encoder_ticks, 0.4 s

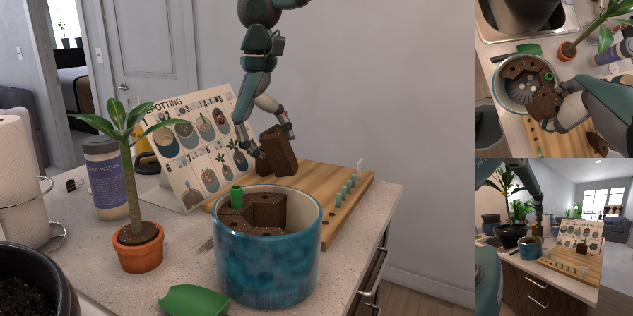R joints -47 37 81 61 -9, 417 401 1151, -32 -48 -81, 46 67 -58, 44, tips 15 18 124, 24 77 125, 6 77 125. Torso joints 790. Base. Camera -84 759 1358, 82 -45 -36, -49 -87 -3
1511,2472,2967,2737,1949,44,15,18,124,24,77,125,6,77,125,790,0,0,2048

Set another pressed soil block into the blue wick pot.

1428,2458,3028,2689,1845,30,16,30,123,24,71,124,6,71,124,790,0,0,2048
